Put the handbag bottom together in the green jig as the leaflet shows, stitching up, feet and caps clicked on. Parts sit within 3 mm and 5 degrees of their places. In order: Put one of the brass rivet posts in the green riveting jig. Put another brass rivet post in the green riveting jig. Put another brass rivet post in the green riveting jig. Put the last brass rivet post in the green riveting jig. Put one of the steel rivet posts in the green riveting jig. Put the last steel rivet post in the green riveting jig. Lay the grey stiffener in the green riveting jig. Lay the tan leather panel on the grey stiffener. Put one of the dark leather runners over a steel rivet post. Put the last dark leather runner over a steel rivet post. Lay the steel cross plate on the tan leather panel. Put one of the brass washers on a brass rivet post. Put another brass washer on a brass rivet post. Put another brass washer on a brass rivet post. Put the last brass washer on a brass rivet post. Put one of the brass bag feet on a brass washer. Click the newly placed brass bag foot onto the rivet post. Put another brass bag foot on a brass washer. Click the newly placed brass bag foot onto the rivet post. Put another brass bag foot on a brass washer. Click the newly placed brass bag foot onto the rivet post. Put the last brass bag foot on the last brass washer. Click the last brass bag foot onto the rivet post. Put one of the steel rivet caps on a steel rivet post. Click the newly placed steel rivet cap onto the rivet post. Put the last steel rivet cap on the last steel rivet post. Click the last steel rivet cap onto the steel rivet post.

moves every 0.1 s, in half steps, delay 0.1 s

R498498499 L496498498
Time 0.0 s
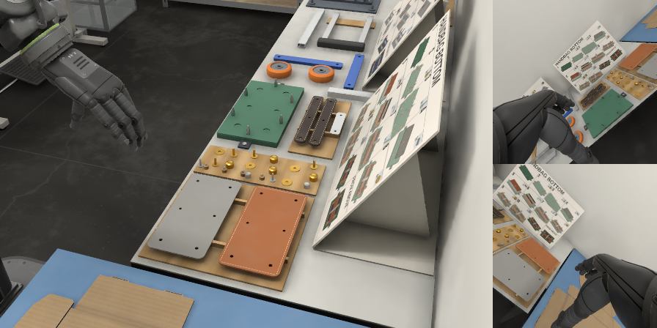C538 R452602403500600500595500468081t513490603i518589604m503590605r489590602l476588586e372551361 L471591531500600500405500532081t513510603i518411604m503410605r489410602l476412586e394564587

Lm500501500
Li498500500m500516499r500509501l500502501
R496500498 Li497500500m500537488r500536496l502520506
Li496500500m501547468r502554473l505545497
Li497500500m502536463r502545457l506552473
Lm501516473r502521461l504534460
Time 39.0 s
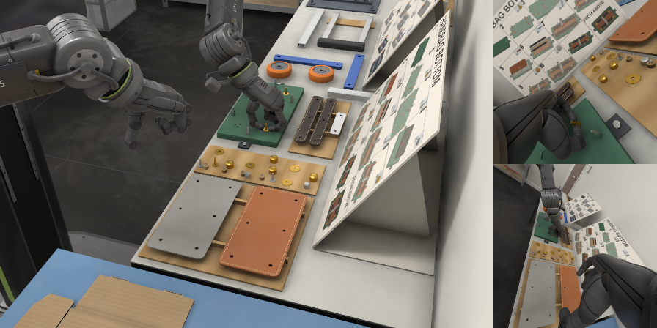C538 R468614414500600500580500559039t512504596i513575597m505537562r492534555l482533550e382574369 L508663491500600500405500532004t515472591i515450592m505462554r491464548l482465544e480598572

Lt500503500i500497500
Lt499507501i499493500m500501503r500500501l500500501
Lt500505501m500500505r500500503l500500503
Lt500503500i499495500m500500505r500501505
Lt500501499m500500505r500501503l501502504
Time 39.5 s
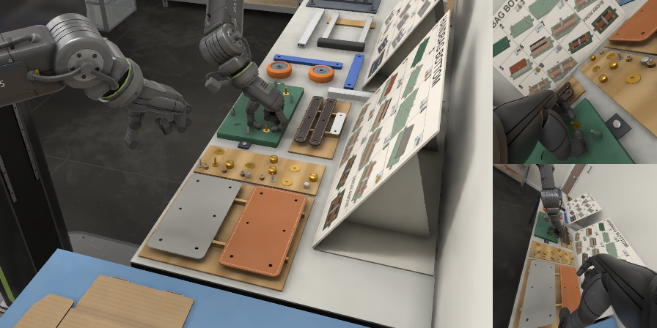C538 R468614414500600500580500559039t512504596i513575597m505537562r492534555l482533550e382574369 L508663491500600500405500532012t514478591i514444591m505463557r491465550l482465546e480598572

Lm500501504r500500502
Lr500500502l501501502
Ll500500502
L499494502500508500500e500488504
L499484502500522500500
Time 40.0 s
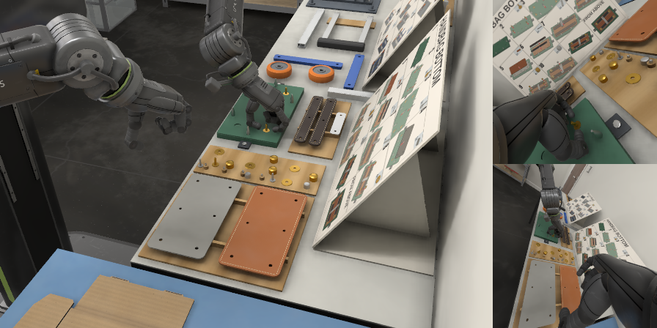C538 R468614414500600500580500559039t512504596i513575597m505537562r492534555l482533550e382574369 L508663491500600500406500533013t514479590i514442591m505464562r491465554l482467550e480597572

L495470497500534500500r500501501
L487460491500542500500
L476456478500544500500
L461460463500544500500
L448470449499544502500
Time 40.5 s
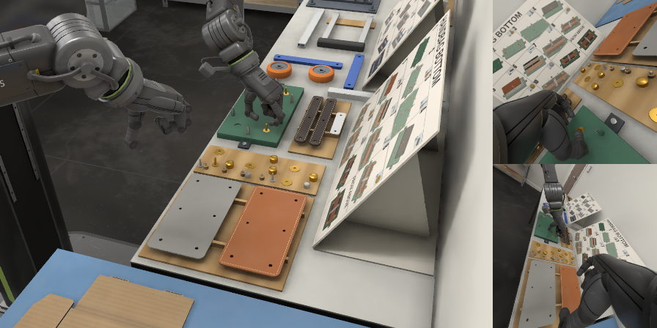C538 R468614415500600500580500559039t512504596i513575597m505537562r492534555l482533550e382574369 L506656489501600500417500555013t514479590i514442591m505464562r491466555l482467550e479593575

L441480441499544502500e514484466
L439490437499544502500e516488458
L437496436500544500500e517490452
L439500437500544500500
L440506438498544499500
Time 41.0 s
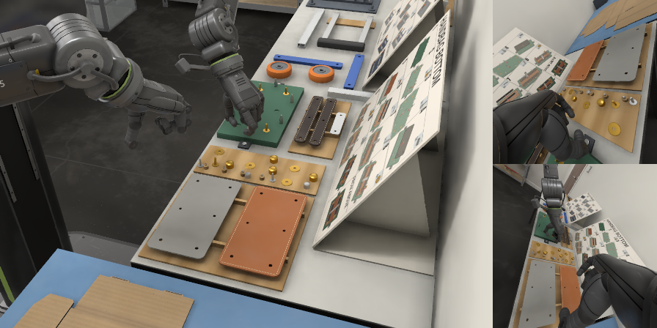C538 R468614414500600500580500559039t512504596i513575597m505537562r492534555l482533550e382574369 L493653476500600501439500579013t514479590i514442591m505464562r491466555l482467550e482590568

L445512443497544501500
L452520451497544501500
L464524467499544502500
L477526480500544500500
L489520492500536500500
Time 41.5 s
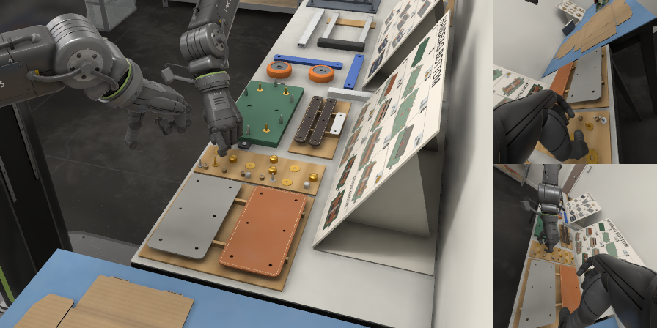C538 R468614414500600500580500559039t512504596i513575597m505537562r492534555l482533550e382574369 L483657465500600500468500595013t514479590i514442591m505464562r491466555l482467550e484591559

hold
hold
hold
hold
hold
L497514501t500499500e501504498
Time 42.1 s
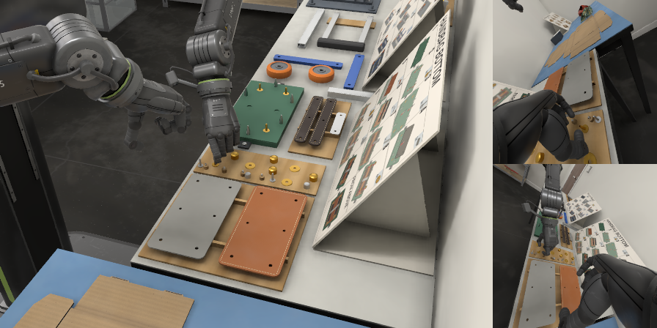C538 R468614414500600500580500559039t512504596i513575597m505537562r492534555l482533550e382574369 L483659464500600500480500598013t514479590i514442591m505464562r491466555l482467550e485590557

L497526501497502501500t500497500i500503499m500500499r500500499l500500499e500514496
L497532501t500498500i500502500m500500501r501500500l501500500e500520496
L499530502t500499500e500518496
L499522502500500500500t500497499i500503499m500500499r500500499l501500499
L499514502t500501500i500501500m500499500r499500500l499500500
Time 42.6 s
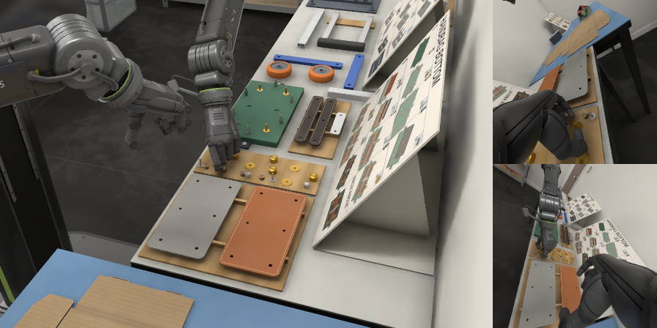C538 R468615414500600500580500559039t512504596i513575597m505537562r492534555l482533550e382574369 L482665464500600499481500598010t514476590i514444591m505464562r492466555l483467550e485593557

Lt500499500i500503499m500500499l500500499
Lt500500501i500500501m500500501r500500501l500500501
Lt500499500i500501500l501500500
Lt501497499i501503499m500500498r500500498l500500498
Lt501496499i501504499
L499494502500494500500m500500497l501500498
